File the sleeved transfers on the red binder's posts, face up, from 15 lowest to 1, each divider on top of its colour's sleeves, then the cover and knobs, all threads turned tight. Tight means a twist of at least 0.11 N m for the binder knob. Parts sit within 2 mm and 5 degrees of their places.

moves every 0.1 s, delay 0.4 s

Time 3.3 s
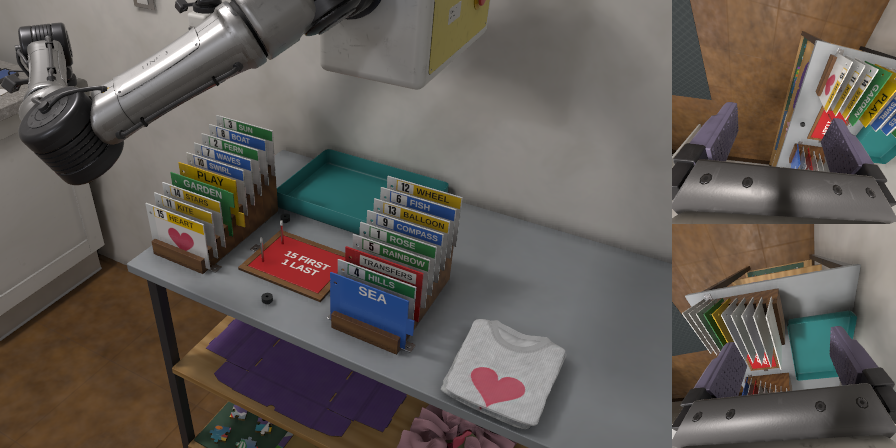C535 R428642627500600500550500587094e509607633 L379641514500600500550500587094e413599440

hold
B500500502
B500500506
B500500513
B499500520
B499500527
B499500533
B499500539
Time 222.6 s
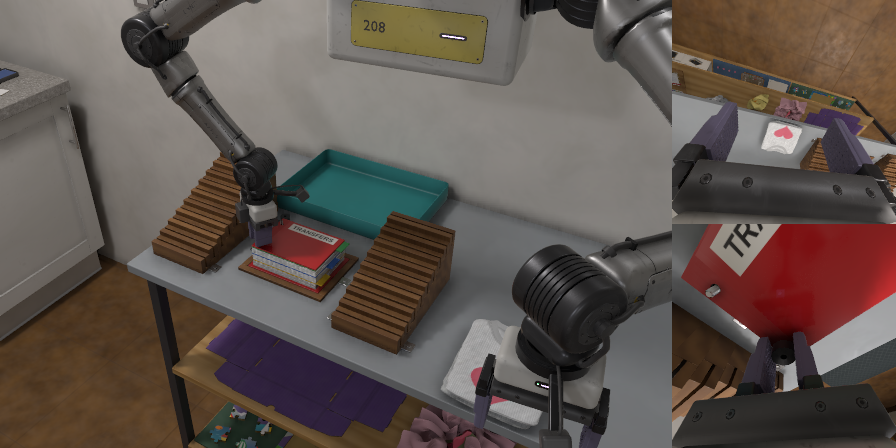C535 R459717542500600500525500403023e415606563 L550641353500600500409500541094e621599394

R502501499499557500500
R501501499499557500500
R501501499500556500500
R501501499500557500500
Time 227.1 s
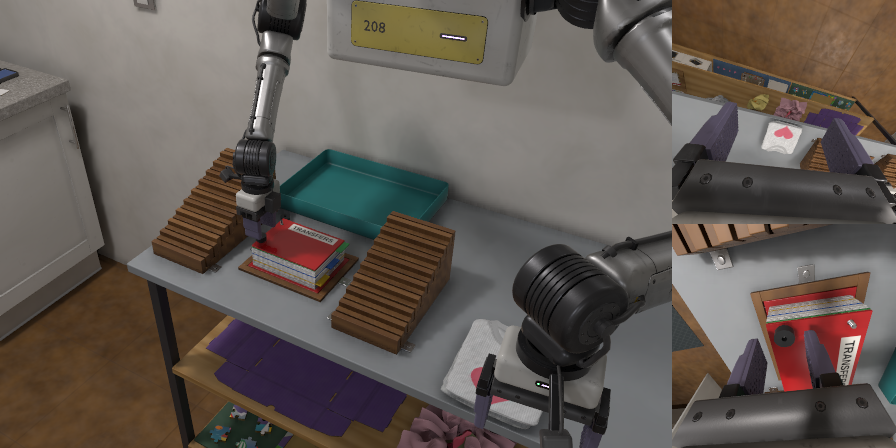C535 R459710542500600500532500595044e467606599 L550641353500600500409500541094e621599394

R500500499500446500500
R499500500500446500500
R501500502501449499500
R503500513504461499500
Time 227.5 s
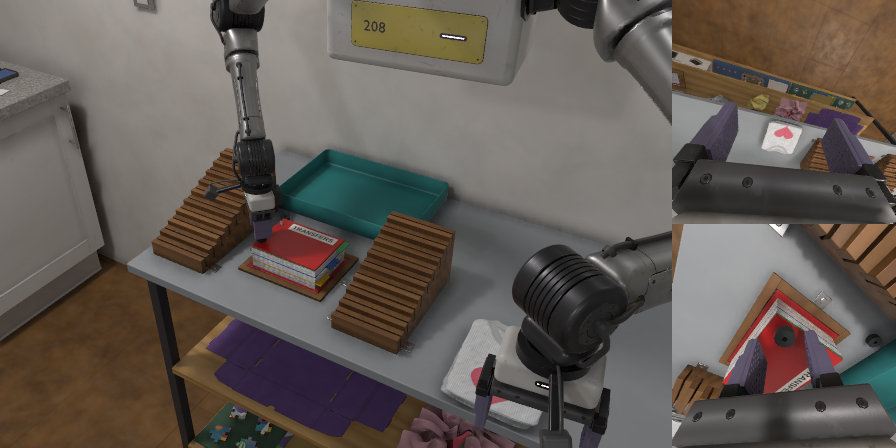C535 R460711542500600500454500589044e444602593 L550641353500600500409500541094e621599394

R506500525507474499500
R510501538508481499500
R511502544508482499500
R512505549508482500500
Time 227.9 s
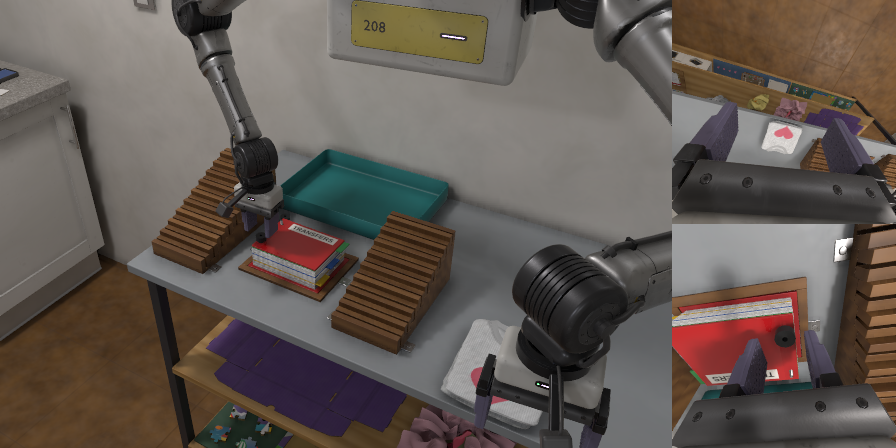C535 R460710544500600502407499537044e430601585 L550641353500600500409500541094e621599394

R512508549508482500500
R512513548509483499500
R510517543508483499500
R508521536507484500500
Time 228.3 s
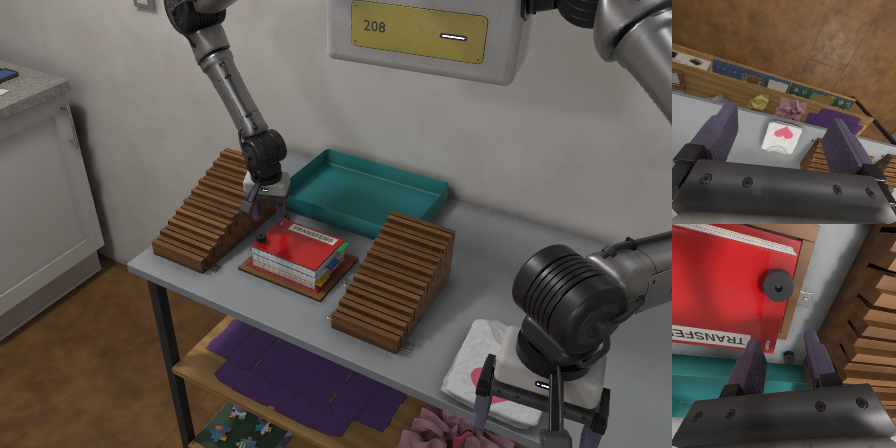C535 R464712562499599513400497509044e430598586 L550641353500600500409500541094e621599394

R507524529506487500500
R503528515504492500500
R500529504
R500524499
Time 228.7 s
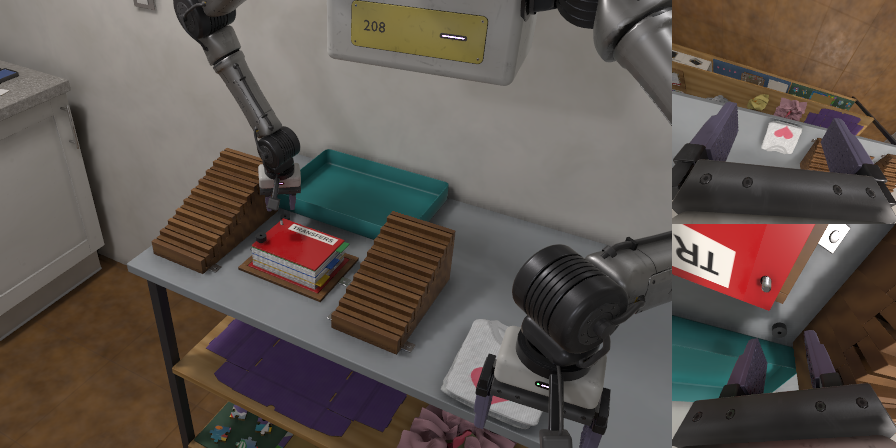C535 R469719580495597524401499483044e436602588 L550641353500600500409500541094e621599394

R500516500
R500508500
hold
hold
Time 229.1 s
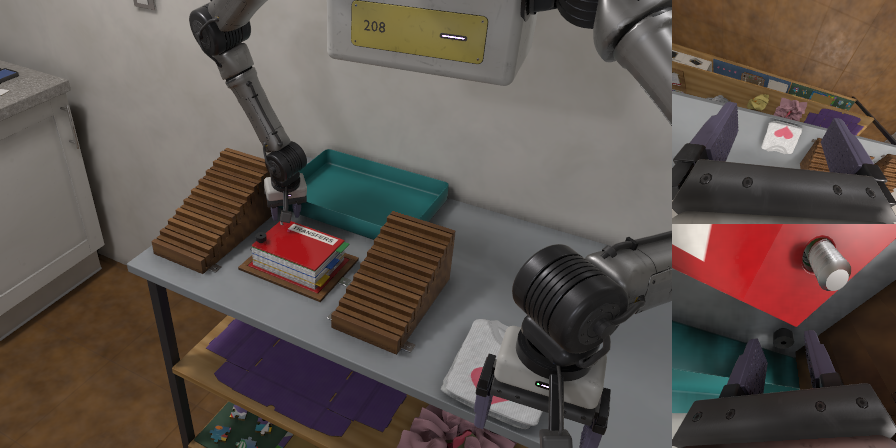C535 R470730584493596527403500476044e442611586 L550641353500600500409500541094e621599394

hold
R500500500500500500475
hold
hold
hold
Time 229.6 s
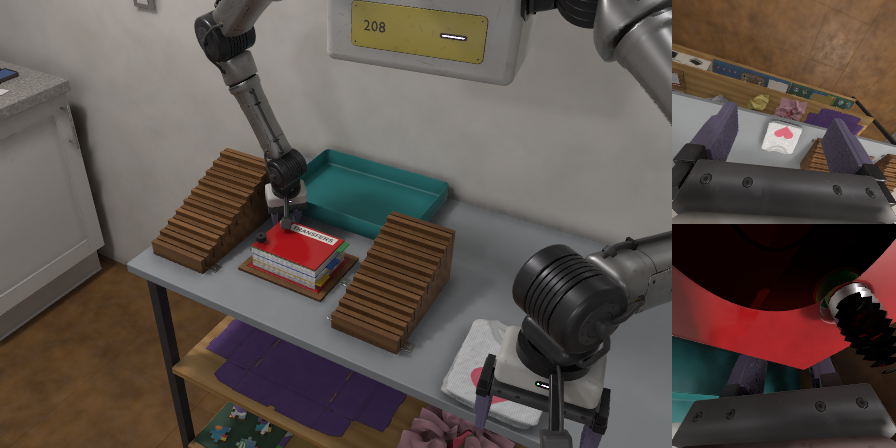C535 R470732584493596527403500476044e443613585 L550641353500600500409500541094e621599394

hold
hold
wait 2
R500491501500500500493e492494501
R500475501500500500504
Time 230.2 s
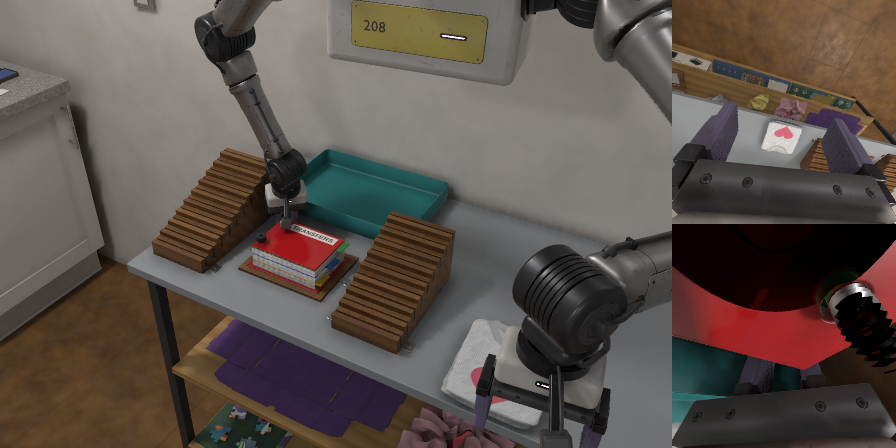C535 R470732584493596527403500476024e443613585 L550641353500600500409500541094e621599394

R499464497500498500500
R499464490500494500500
R500470482500489500500
R501474476500485500500
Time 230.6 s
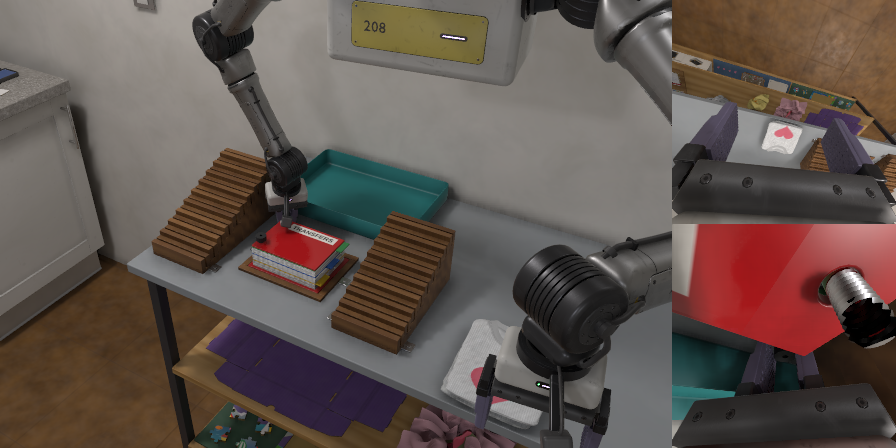C535 R470728584493596527403500476024e440609586 L551641353500600500409500541094e621599394

R501479473500483500500
R501484471500482500500
R500489470500482500500
R501493470500482500500
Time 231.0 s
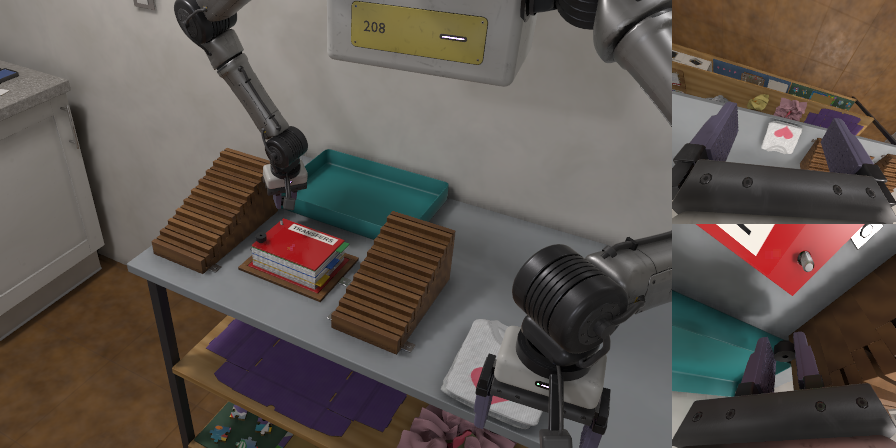C535 R470714578489596526407500463024e433602586 L550641353500600500409500541094e621599394

R501498473500484500500
R502502478500487500500
R501505485500491500500
R500508493
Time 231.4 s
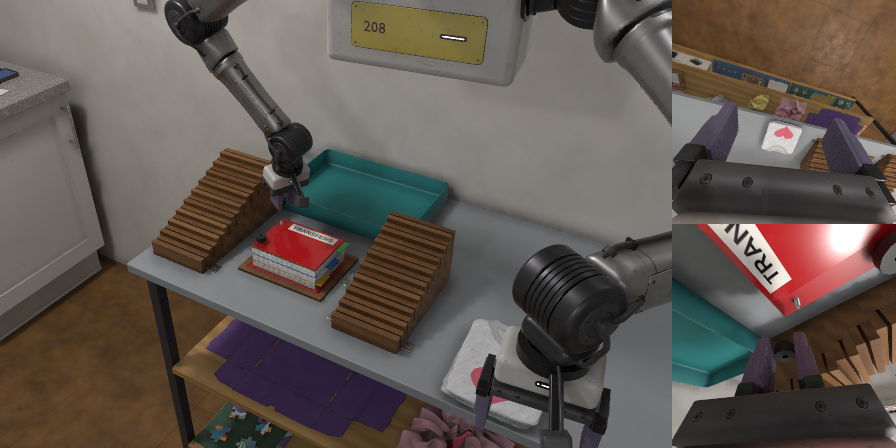C535 R470708565483596522420500440024e430604582 L550641353500600500409500541094e621599394

R500507499
hold
hold
hold
